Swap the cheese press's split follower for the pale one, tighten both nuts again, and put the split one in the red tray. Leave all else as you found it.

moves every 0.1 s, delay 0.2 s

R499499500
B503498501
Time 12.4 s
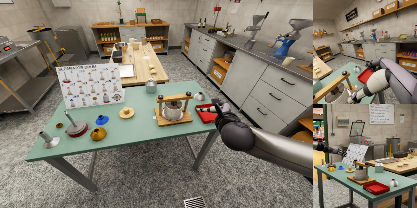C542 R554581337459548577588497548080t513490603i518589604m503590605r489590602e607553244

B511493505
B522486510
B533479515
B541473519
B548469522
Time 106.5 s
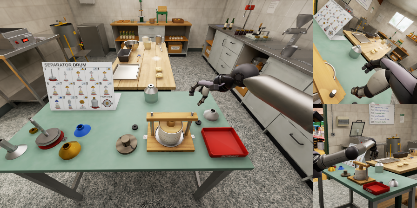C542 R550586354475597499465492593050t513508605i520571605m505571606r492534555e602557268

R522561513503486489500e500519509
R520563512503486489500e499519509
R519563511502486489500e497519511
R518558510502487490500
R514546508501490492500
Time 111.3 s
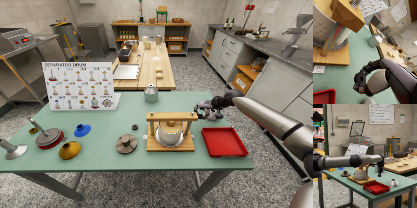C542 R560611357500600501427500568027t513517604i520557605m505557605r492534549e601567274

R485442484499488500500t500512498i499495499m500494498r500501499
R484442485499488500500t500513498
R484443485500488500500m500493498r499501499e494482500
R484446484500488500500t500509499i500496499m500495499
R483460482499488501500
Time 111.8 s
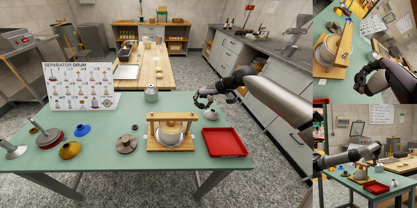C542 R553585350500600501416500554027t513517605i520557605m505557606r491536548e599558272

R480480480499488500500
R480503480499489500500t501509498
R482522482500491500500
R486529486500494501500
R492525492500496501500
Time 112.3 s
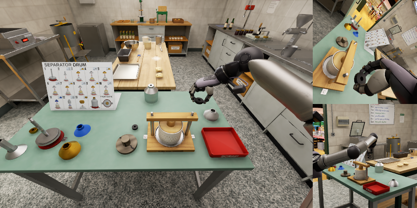C542 R544581341501600501408500539027t513517604i520556605m506557606r491536547e599556272

R496516497
hold
hold
hold
hold
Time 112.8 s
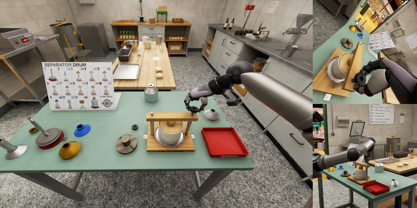C542 R542586339500600500407500537027t513517604i520556605m506557606r491536547e600558271

R502502501
R501503501
R501506501499500500500
R500508501
R500511502
R501512502
R502511501
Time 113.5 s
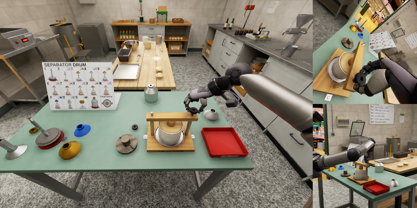C542 R541588339500600500407500537027t513517604i520556605m506557606r491536547e600559271

R502507501
R502504501
Rt501510499m499494498
R502502501i499495499
Rt501511498m500493497
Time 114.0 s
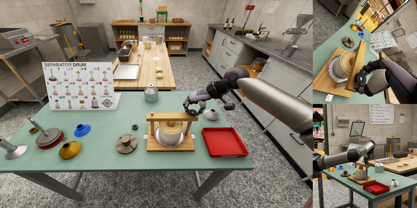C542 R542591339500600500407500537027t513517605i520557605m505557606r491536547e601560270

Rt502512497i499494498
R502502501500503500500
R502502501500519500500
R502501501500537499500t501511498i499494499m499492498e509494482
R502501501500549500500
R502501501500554500500
R501501501500555501500e499483491
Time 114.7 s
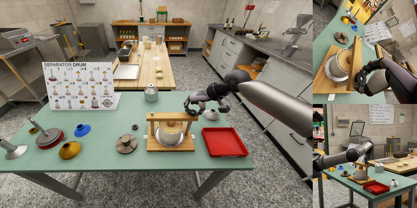C542 R542591339501600500431501572027t513518604i520557605m505558606r491536547e603558266

R501501501500553501500
R501501501501537501500
R501501501501519500500
hold
hold
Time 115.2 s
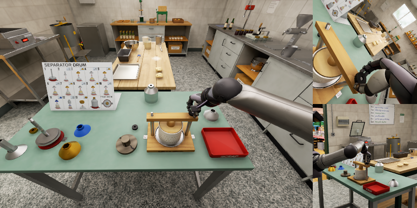C542 R542591339500600500480500598027t513518604i520557605m505558606r491536547e602552264

hold
Rt501508499i499495499m500494498
Rt500503500i500498500m500498500
Rt500499500i500501500m500501500
Rt500498500i500502500m500502500
Rt500497500i500503500m500503500
Rt500496500i500504500m500504500
Rt500489500i500513500m500513499r500499504
Rt500492500i500512500
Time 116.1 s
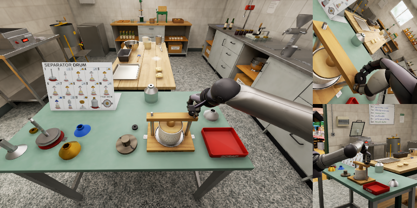C542 R542591339500600500482500598033t513515605i520560606m505561606r491536547e602552265

Rr500499505
Rr501499504
Rr501499504
hold
hold
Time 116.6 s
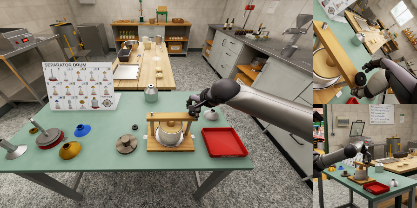C542 R542591339500600500482500598054t513506605i520572606m505573605r492534553e601552265

R503502494
R506502489
R517502487
R525501489
R524502485
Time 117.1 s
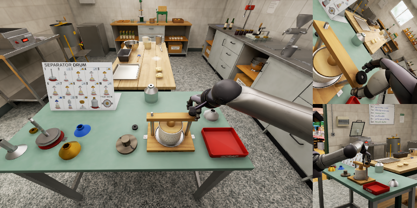C542 R544591336500600500482500598054t513506605i521573606m505573605r492534555e604553262

R515502479i498495500
R498502475499500500500i498492500
R481501477i500489500
R468501487i502489500
R462502500m501500500e486484521
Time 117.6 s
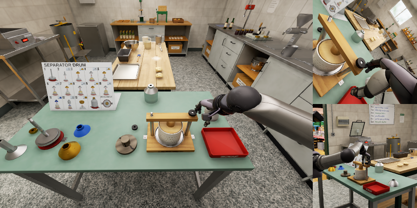C542 R547592328500600500483500599055t513506605i514574605m504573605r492534555e607557254

R471503515i503500500m502502500
R484505526i502503501m503508502
R505506529i501504501m502512502
R522505526m501514503
R535504515i500502500m499512501
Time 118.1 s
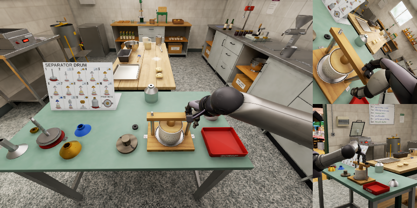C542 R538591332500600500481500598050t513506605i520571606m507567605r492534555e603552263

R537502501
R527501487m498498500
R514501479i498495500m499495500
R497501476i499492500m499494500
R481501478i500489501
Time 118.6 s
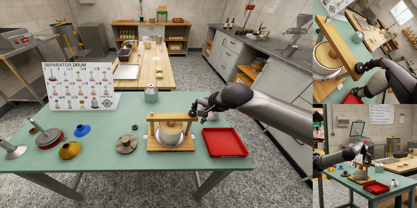C542 R549592332500600500482500598059t513506605i519580605m505576606r492534555e607557255

R468501487i503490501
R461502499i505494501e486484521
R470503515i503500500
R484505526i501503500m502509501
R505506529i500504500m502513501
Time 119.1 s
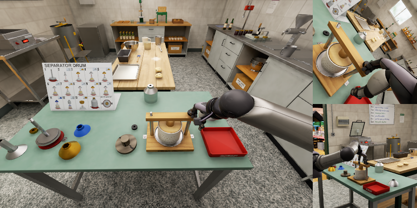C542 R540591328500600501483499598047t513506605i519568606m504564604r492534555e604553261

R523505526i500504500m501515502
R535504515m500513501
R538502502
R527501487m498498500
R514501479i498495500m498495500
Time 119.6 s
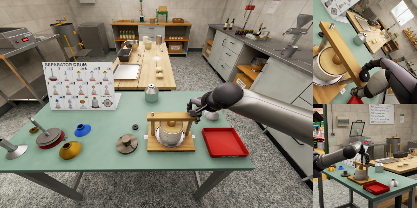C542 R546592335500600500481500598059t513506605i521577605m507579605r492534555e605555259

R496501476i499493500m499495500
R480501478i500491500m500497500
R468501487i501491500
R461502499i504495501m500499500e486484521
R469503515i503500501
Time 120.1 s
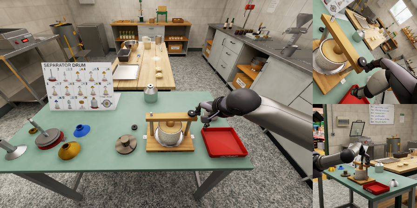C542 R546592327500600500483500599053t513506605i516569605m505573605r492534555e606556256

R483505526i502503500m502509501
R505505529i501504500m502513502
R523505526m501515502
R535504515m500513501
R537503501m498504500
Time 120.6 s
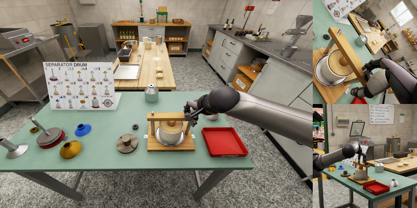C542 R540592334500600500481500598055t513506605i520572605m508575606r492534555e604552262

R526501487m498498500
R514500479i499495500m499495500
R496501476i499493500m499494500
R480501477i501490501
R464501484i501491501
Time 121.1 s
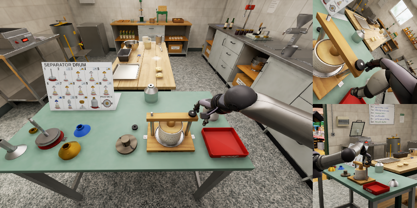C542 R549593330500600500483500598057t513506605i517578605m505574606r492534555e607557254

R454501494i504495500e484481523
R462503514i503500500
R479505531i502503500m502507501
R505503537i501504500
R522500531m500501500
